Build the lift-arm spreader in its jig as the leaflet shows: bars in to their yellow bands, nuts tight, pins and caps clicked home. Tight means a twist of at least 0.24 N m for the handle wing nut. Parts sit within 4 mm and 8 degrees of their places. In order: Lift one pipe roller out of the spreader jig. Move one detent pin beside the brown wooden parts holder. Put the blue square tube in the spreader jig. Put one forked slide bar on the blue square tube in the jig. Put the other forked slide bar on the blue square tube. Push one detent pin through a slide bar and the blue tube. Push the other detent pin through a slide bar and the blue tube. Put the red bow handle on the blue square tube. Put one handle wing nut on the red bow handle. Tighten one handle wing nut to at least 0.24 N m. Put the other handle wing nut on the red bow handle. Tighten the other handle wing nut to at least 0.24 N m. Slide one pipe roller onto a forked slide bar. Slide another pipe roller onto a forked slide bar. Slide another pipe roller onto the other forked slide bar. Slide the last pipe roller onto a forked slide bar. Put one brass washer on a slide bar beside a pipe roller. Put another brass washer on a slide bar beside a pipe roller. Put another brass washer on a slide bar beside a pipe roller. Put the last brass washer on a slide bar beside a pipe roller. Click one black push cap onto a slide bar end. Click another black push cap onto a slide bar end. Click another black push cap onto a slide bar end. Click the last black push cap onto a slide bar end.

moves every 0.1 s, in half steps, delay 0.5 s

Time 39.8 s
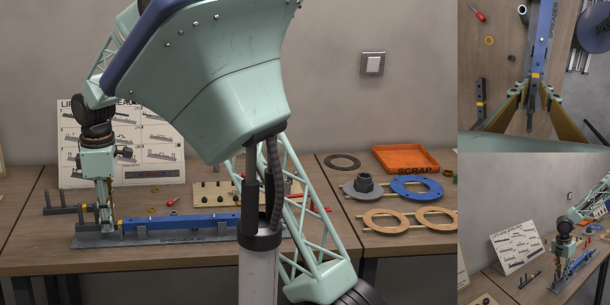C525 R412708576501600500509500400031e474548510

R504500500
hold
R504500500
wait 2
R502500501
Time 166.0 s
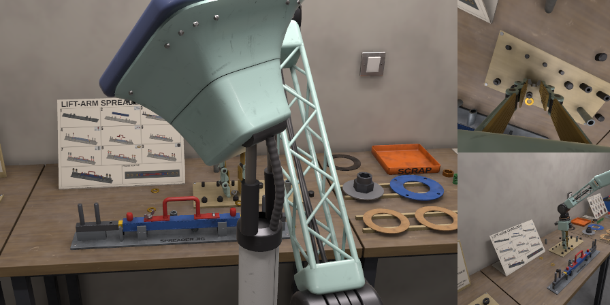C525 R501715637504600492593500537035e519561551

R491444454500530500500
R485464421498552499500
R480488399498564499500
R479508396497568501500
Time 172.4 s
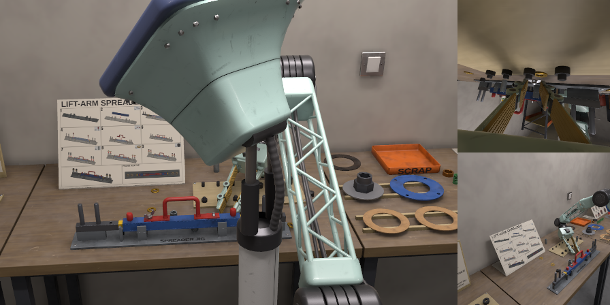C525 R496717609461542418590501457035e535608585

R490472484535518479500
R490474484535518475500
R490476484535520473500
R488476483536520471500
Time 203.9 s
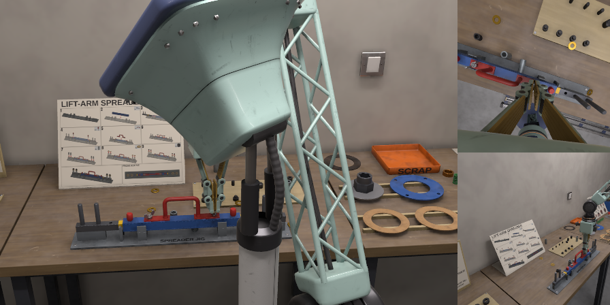C525 R486698582500600500598500519003e517529504

R500498500502582501500
R500498500502584501500
R500498500500584500500
R500498500500582500500
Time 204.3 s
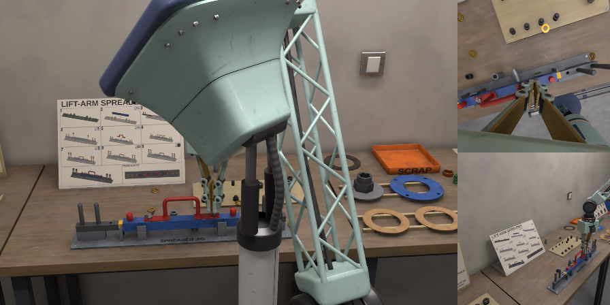C525 R486698582500600500591500459003e517530504

R500498500500582500500
R500498500500584500500
R500498500500584500500
R500498500500582500500
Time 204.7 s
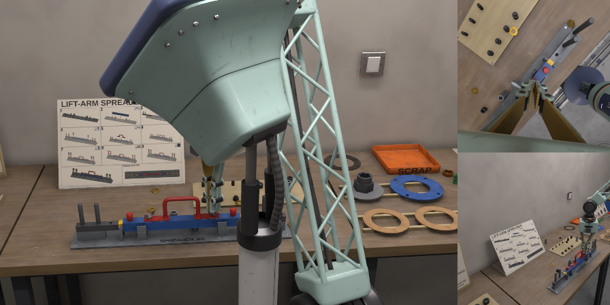C525 R486698582500600501551500414003e517529504

R500498500500582500500
R500498500500584500500
R500498500502582501500
R500498500500556500500
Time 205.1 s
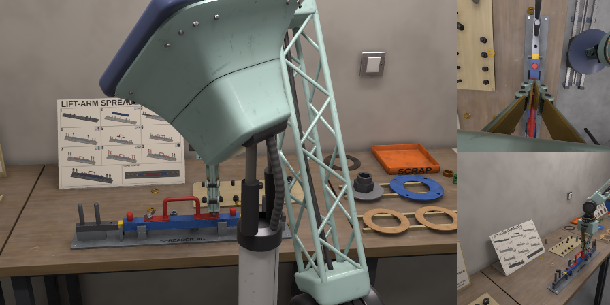C525 R486698582501600500492500400003e517530505

R500498500500522500500
hold
hold
hold
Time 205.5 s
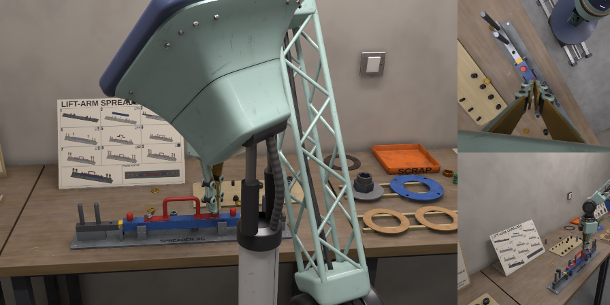C525 R486698582500600500436500423003e517530505

hold
R500496500
hold
hold
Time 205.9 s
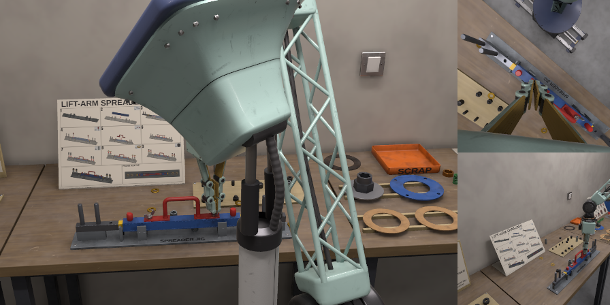C525 R486698582500600500419500441003e517530505

R500482500500500500524
R500472500500496500500
R502474501500472504500
R502492501501446507500
R502502501500434509500
R501500498502432510500
R502500501505432509500
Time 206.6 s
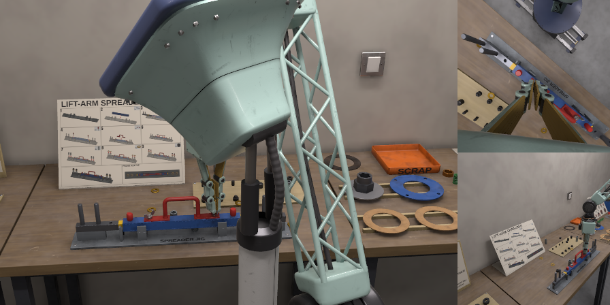C525 R486697582500600500419500441003e517529504

R503500499505432509500
R502500501505434509500
R502500501505430507500
R503500499508422506500
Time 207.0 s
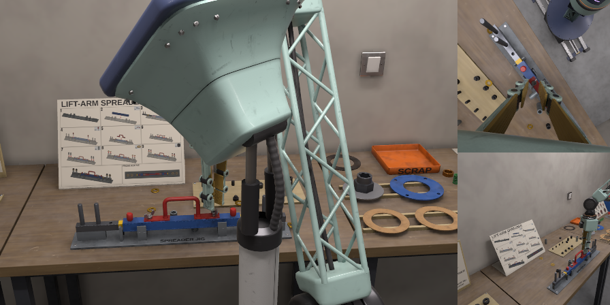C525 R486694582496600500442497418030e519528502

R500500500510418503500
R500500500511416501500
R498500499509416500500
R502500501509416500500
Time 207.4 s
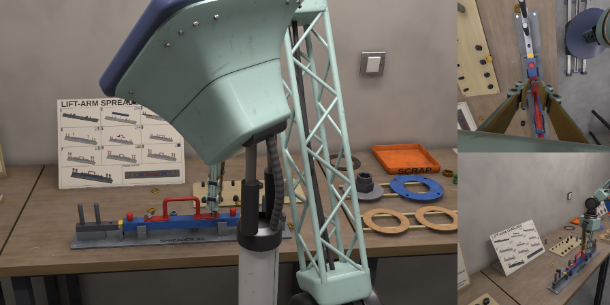C525 R486694582490600499488498401030e522528502

R500500500511416501500
R500500500511416501500
R500500500511416501500
R500502500509416500500
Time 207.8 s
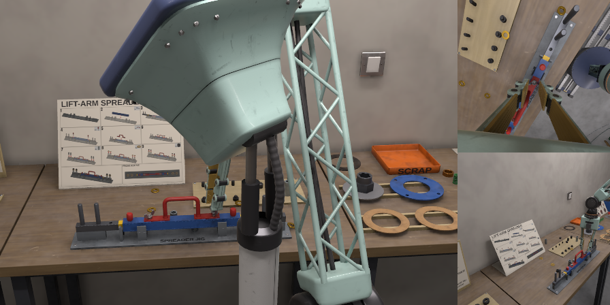C525 R486694582488599499546505411030e523527502

R501500498508416502500
R499500502510416503500
R500500500511416501500
R500498500511416501500
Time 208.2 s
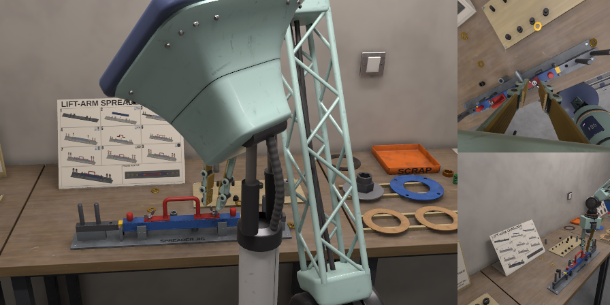C525 R486694582488599500589510455030e523527502

R500500500511416501500
R500500500511416501500
R500500500511418501500
R500500500509418500500
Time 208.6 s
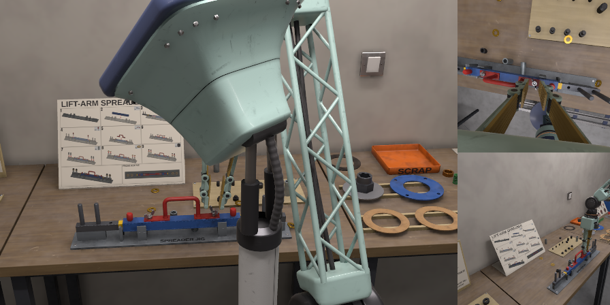C525 R486694582488599499598512516030e523528503

R500500500509416500500
R500500500511416501500
R500500500511416501500
R500500500511416501500
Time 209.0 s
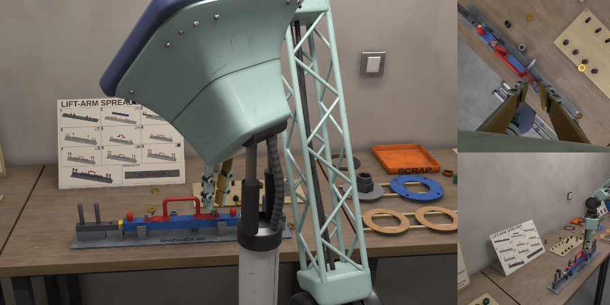C525 R486694582488599499569509571030e523527502

R500500500511416501500
R500500500508416502500
R500500500508416502500
R500502500511416501500
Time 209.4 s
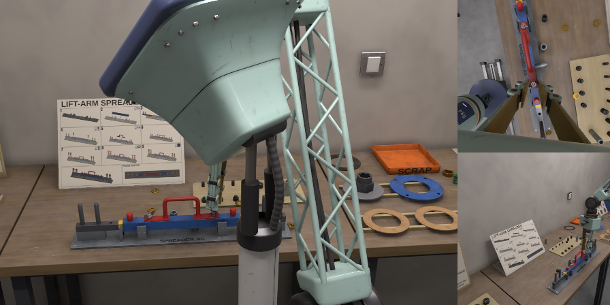C525 R486694582488599499515503599030e523528502

R500498500511416501500
R500498500511416501500
R500500500511418501500
R501500498511418501500
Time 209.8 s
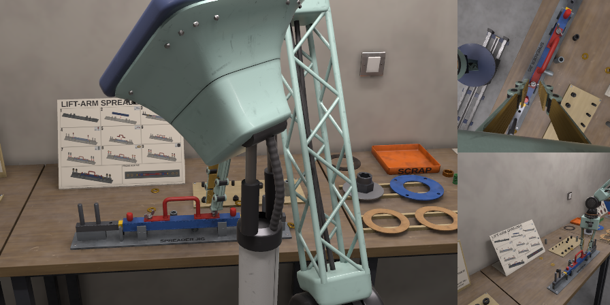C525 R486694582488599499455495589030e523528502

R500508500508434502500
R500522500502468501500
R500526500500492500500
hold
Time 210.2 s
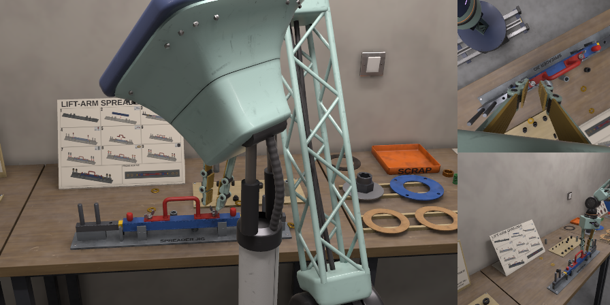C525 R486694582488599499411490545030e523528502

R500502500
hold
hold
hold
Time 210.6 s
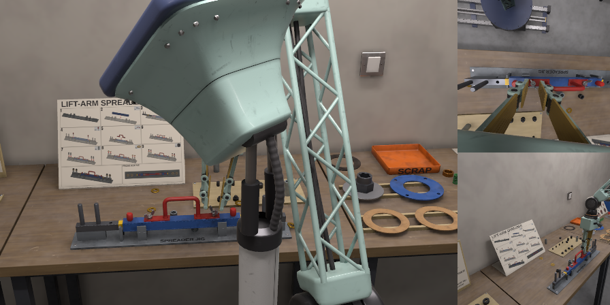C525 R486696582488599499401488501030e522528504

hold
R500502500
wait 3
R500500500500518491478
R498500499500536482500
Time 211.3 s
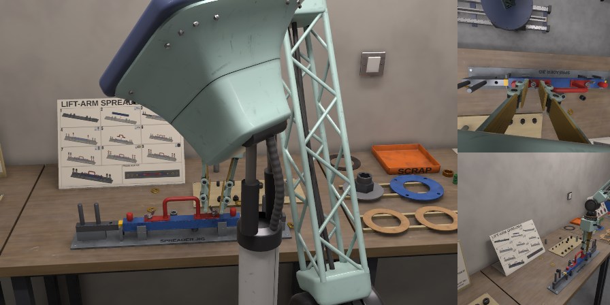C525 R486698582488599499401488501030e522529505

R494500499499546479500
R498500499498558486500
R499500502501574494500
R500500500501582498500
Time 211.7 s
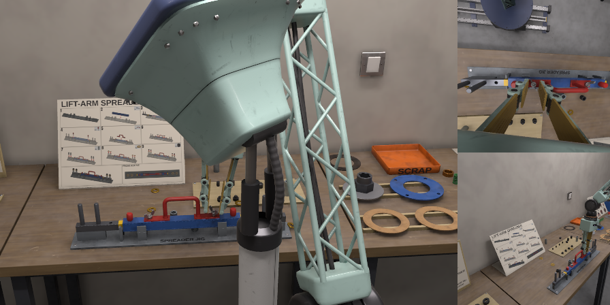C525 R486698582489599499401489502030e522529505

R500500500500584500500
R500500500500584500500
R500500500500582500500
R500500500500582500500
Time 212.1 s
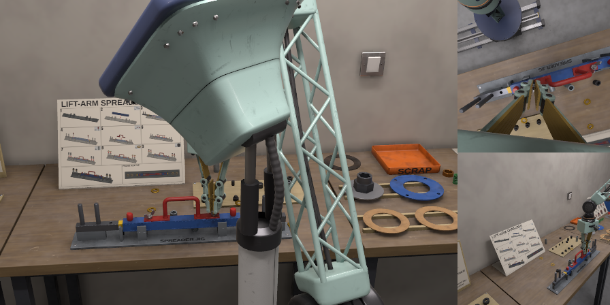C525 R486698582500600499408500540006e517530505

R500500500500584500500
R500500500500584500500
R500500500500582500500
R500500500500582500500
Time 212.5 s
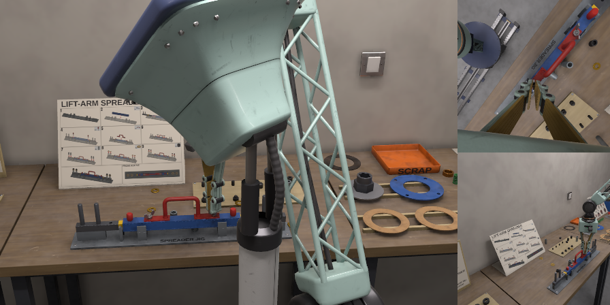C525 R486698582500600500448500586006e517530505

R499500502500584500500
R499500502500584500500
R499500502500582500500
R500500500500582500500
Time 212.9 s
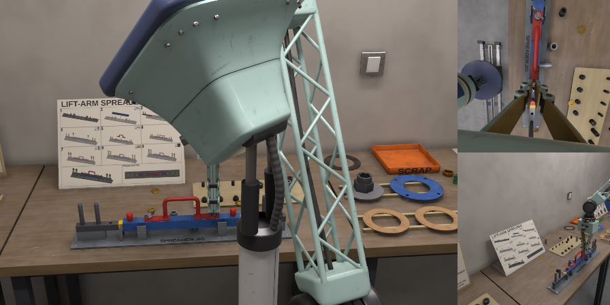C525 R486698582500600500507500600006e517530505

R500500500500584500500
R500500500500584500500
R500500500500582500500
R500500500500582500500
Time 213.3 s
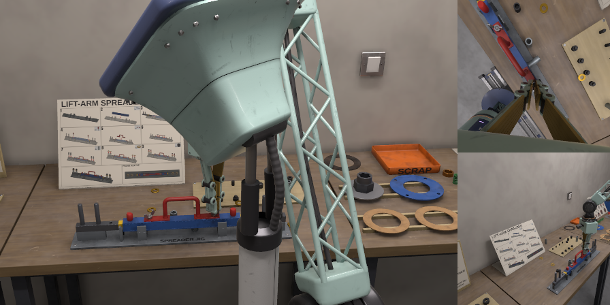C525 R486698582500600500563500577006e517530505

R500500500500584500500
R500498500500584500500
R500498500500582500500
R500500500500582500500
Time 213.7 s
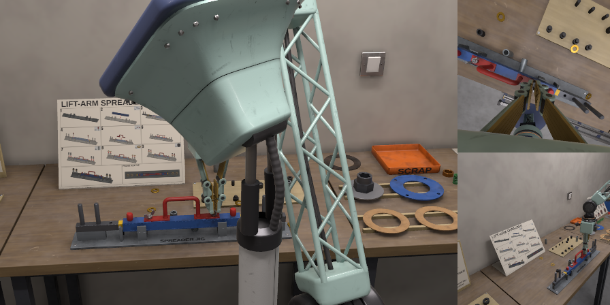C525 R486698582500600500596500527006e517530505

R500500500500584500500
R500500500500584500500
R500500500500584500500
R500500500500582500500
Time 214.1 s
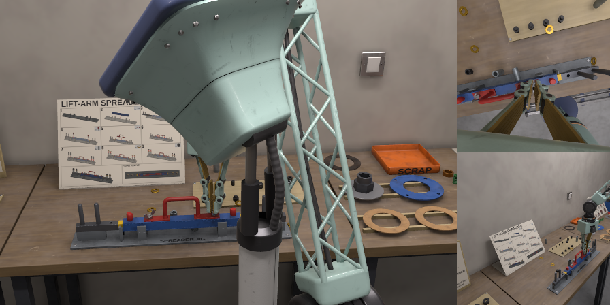C525 R486698582500600500594500466006e517530504

R500500500500582500500
R500500500500582500500
R500500500500584500500
R500500500500584500500
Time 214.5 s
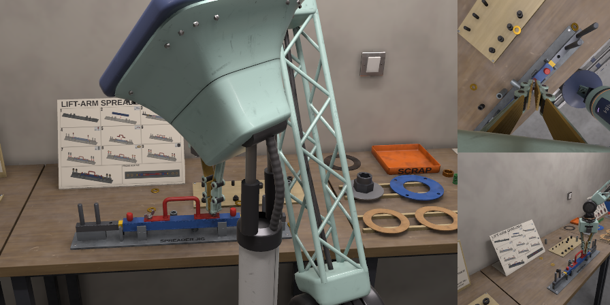C525 R486698582500600500557500418006e517530504

R500500500500584500500
R500500500502582501500
R499500502502582501500
R499500502500580500500
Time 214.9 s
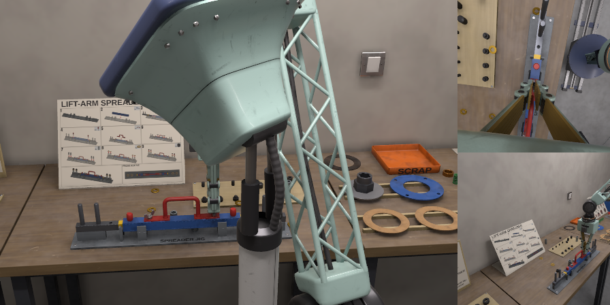C525 R486698582501600500500500400006e517530505

R499500502500556500500
R500500500500524500500
hold
hold
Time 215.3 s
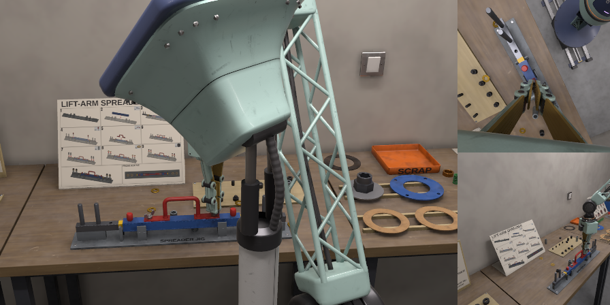C525 R486698582500600500442500418006e517530505

R502486501500498500526
R502476501500494500500
R501478498500472504500
R500494500501448507500
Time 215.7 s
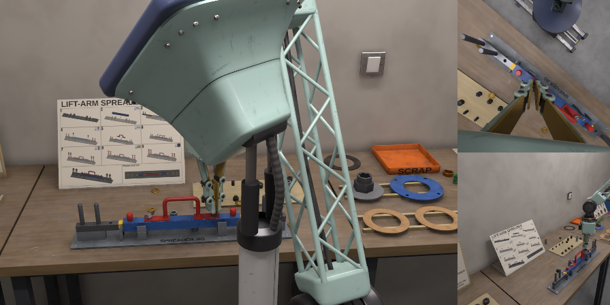C525 R486698582500600500419500442006e517530505

R502500501500434509500
R502500501502432510500
R502500501503432508500
R503500499505432509500
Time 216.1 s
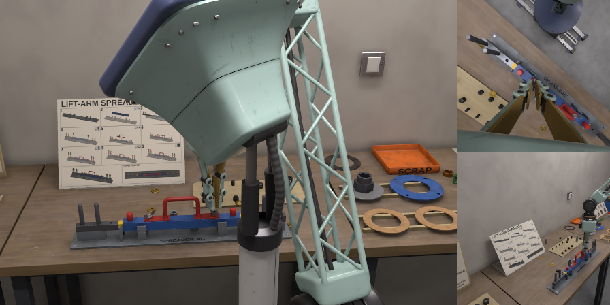C525 R486694582500600500421500438016e517529503

R502500501505432509500
R503500499506428510500
R500500500508422506500
R500500500510418503500
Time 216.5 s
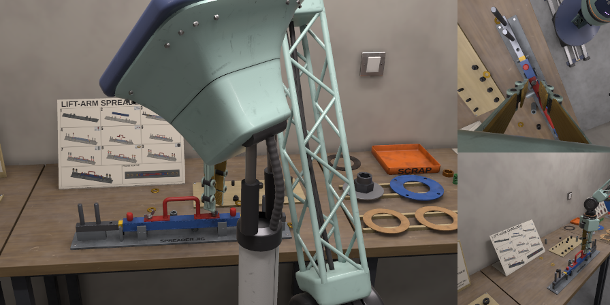C525 R486694582494600500458497409032e520528502

R500500500509418500500
R500500500509416500500
R500500500511416501500
R500500500511416501500
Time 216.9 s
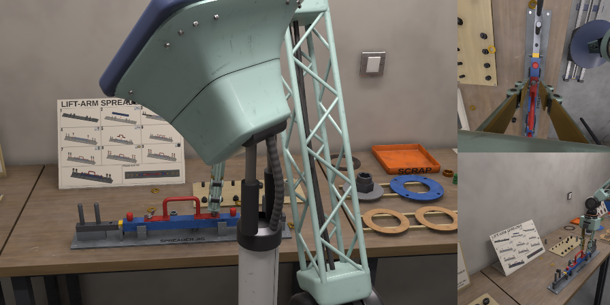C525 R486694582488599499509500400032e522528503

R500500500511416501500
R500500500511416501500
R500500500511416501500
R500500500511416501500
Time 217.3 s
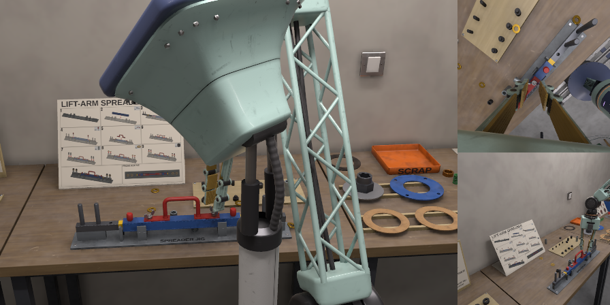C525 R486694582488599499565507425032e523528503

R500500500509418500500
R500500500509418500500
R500500500511416501500
R500500500510416503500
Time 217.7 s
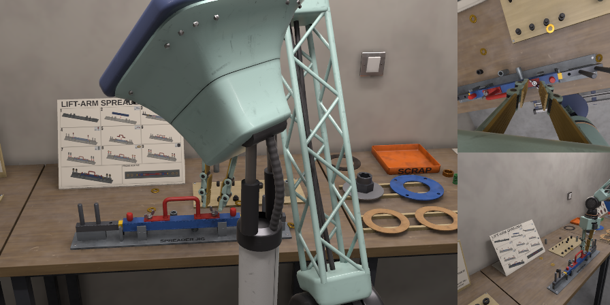C525 R486694582488599499597512478032e523528502

R500500500511416501500
R500500500509416500500
R500500500509416500500
R502500501511416501500
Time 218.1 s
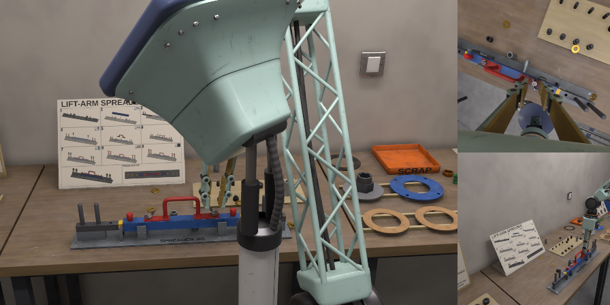C525 R486694582488599499592511538032e523528503

R500500500511416501500
R500498500511416501500
R500500500511416501500
R500500500508416502500
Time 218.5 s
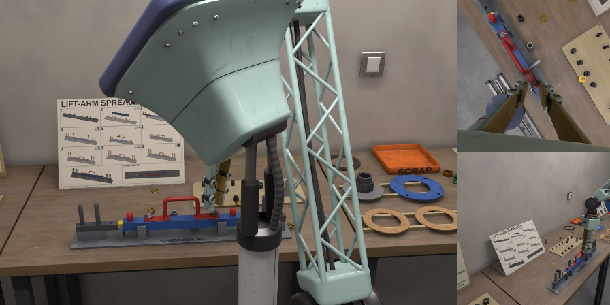C525 R486694582488599499552507585032e523528503

R500500500508418502500
R500502500511418501500
R501500498511416501500
R500500500511416501500
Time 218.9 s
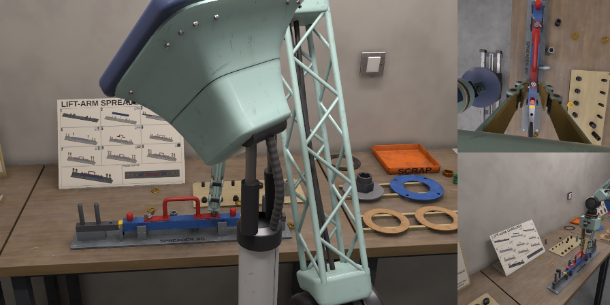C525 R486694582488599499492500600032e523528503

R499500502511416501500
R498500499511416501500
R500500500511416501500
R500508500506436501500
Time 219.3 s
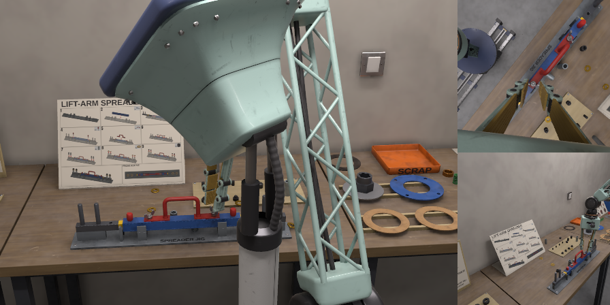C525 R486694582488599499436493576032e523528503

R500520500504468502500
R500526500
R503514499500500500500
hold
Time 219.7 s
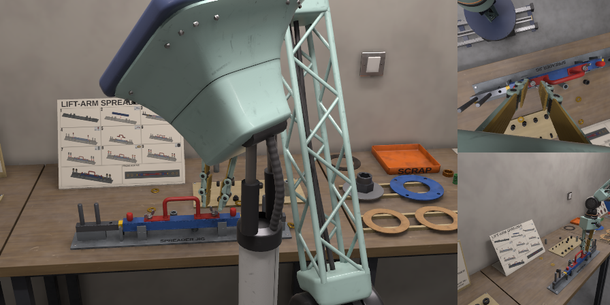C525 R486694582488599499403489523032e523528503

R500500500
hold
R497500501500510496476
R497500501500528487500
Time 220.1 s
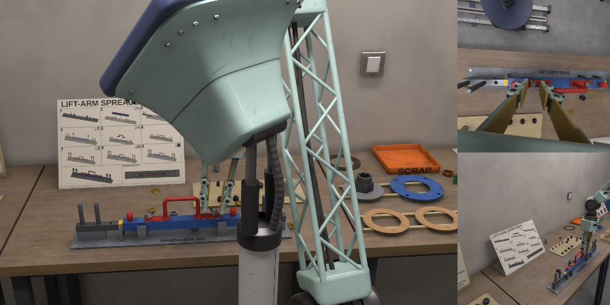C525 R486698582488599499401488501032e522529505

R496500500501540480500
R496500498498550481500
R498500499498566490500
R500500500499580497500
R500500500500584500497
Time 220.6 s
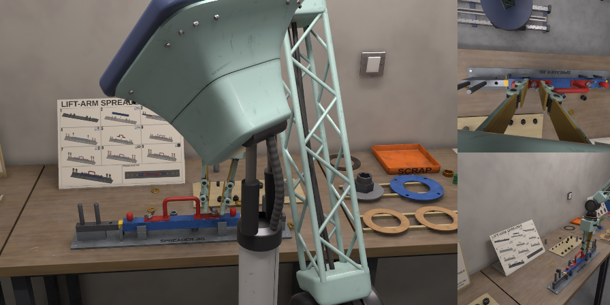C525 R486698582489599499401489504032e522529505

R500500500500584500500
R500500500500582500500
R500500500500582500500
R500500500500584500500
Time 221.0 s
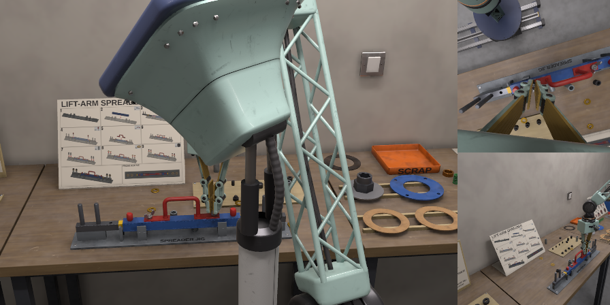C525 R486698582500600500408500540007e517530505

R500500500500584500500
R499500502500582500500
R499498502500582500500
R499498502500584500500
